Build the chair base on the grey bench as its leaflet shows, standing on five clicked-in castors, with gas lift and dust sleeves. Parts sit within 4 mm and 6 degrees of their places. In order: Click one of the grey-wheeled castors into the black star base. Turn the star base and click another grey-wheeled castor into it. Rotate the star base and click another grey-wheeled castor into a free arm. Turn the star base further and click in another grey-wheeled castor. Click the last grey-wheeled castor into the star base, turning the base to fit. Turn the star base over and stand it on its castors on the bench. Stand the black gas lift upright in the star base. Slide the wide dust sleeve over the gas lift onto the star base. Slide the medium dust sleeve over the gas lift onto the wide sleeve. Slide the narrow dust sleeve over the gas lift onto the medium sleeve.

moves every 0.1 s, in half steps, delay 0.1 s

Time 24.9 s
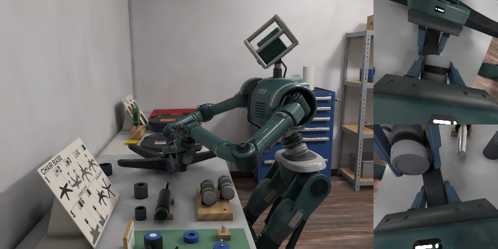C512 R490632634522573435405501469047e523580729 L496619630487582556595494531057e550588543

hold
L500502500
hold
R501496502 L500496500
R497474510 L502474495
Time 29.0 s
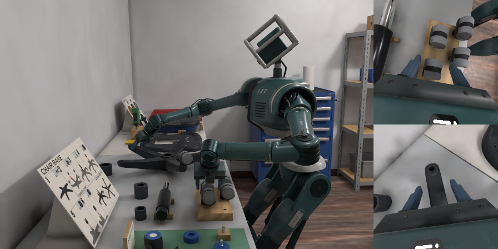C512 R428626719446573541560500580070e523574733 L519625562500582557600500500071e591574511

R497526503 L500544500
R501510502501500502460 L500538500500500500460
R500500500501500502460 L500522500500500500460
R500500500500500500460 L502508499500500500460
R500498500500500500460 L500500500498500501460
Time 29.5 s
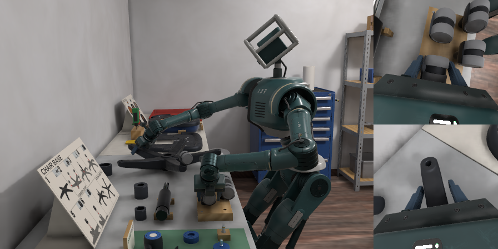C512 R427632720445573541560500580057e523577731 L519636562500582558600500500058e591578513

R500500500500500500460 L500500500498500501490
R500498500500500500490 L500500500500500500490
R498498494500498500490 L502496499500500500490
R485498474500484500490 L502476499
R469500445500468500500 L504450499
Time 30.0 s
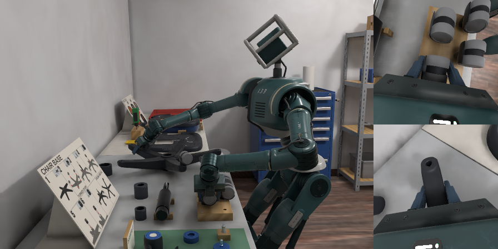C512 R427632720445573541560500580042e523576731 L519636562500582557600500500056e591578513

R461498418500454500500 L504424499
R461500404502444499500 L505412502
R466500395502440499500 L503400509
R476498394503440501500 L497398522502498499500
R488498390503438501500 L484420552501492497500
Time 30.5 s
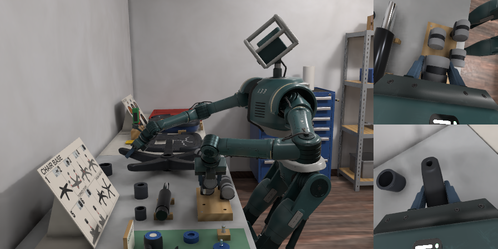C512 R418633700434573517526500597042e520577724 L520617563500582557600500500056e592572510

R498500391502438499500 L474452583501488497500
R510500393502438499500e494494487 L467478600501488497500
R521498394503438501500e495494491 L464492605501486497500
R533500398501440502500 L462498606501484497500
R543500398503438501500 L461498608501484497500e428520542
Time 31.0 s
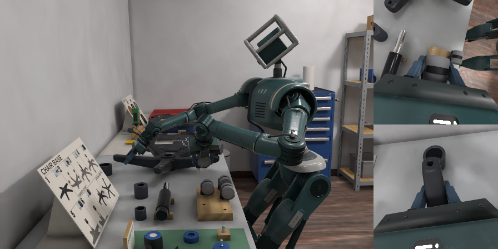C512 R419633671434573483475500597042e518576719 L513605583497582557600497509056e579575515

R554500405503438501500 L462500606501486497500
R564500410503438501500 L462500606502486499500
R573500418503438501500 L463500608502484499500
R580500426501438502500 L462498606501484497500
R588502436501438502500 L464502603501486497500
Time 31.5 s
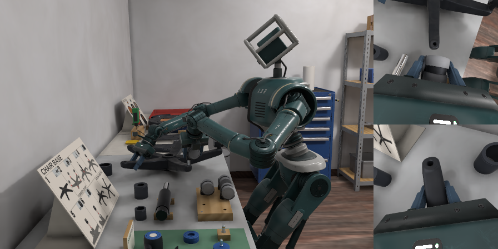C512 R433632647451573452430500572042e518578719 L503605610491582557597495522056e560581528

R596502446503436501500 L465510595499486498500
R601502457503436501500 L477524563
R607502466503438501500 L489536529500496500500
R612502476503438501500 L496530508
R612502487501438502500
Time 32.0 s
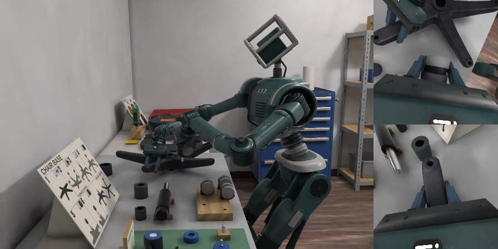C512 R461632632485573433402500522042e521581723 L496611630487582556595493531056e548584542

R613504502500438500500
R611504510502440499500
R592504517502450499500
R569504516500464500500
R537504510500480500500
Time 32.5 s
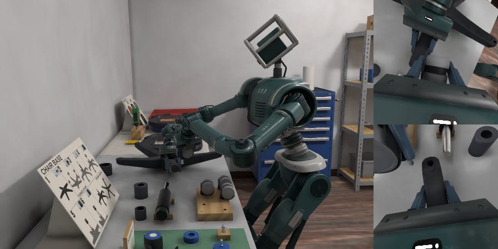C512 R485632633515573433403500477042e524583728 L496611630487582556595494531056e548585542

R515504506
hold
R501504502
hold
hold
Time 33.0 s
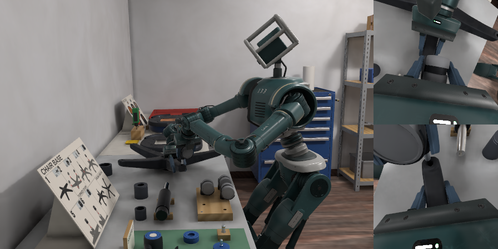C512 R490632634521573435405500469042e525583729 L496611630487582556595494531056e548585542

L497506503
L496514506
L498522505
L499526503
L500526500
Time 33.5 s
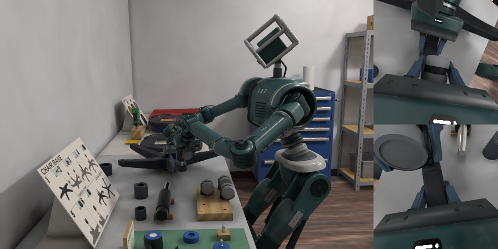C512 R490632634521573435405499469042e525583729 L496614631487582556595494531056e548586543

R499502503 L500524500
R498494501 L500520500
R496484501 L502518499
R494472500 L504522499
R494462500 L504526501
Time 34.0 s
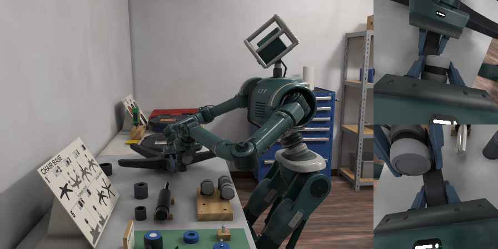C512 R490632634521573435405500469042e525583729 L496618631487582556595494531056e549588543

R493456498 L506532498
R491452499 L508536497
R493452498
R493456498502498499500
R496470499 L507532496
